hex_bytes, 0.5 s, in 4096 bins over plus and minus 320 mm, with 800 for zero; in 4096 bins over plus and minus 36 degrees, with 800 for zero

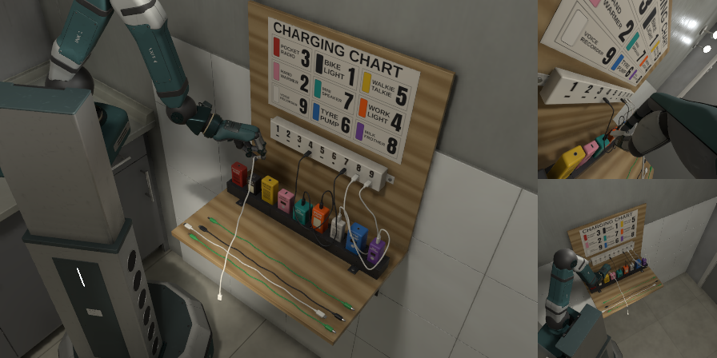R -29 904 1084, 42 91 0, 88 -40 -24, 1, tips 15 35 124, 16 57 126, 7 45 63. Base. Camera 1989, 0 67 74, 100 0 0

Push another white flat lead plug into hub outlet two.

8B682D8907F3D7AE94FFF800800800800800800800800800800800800
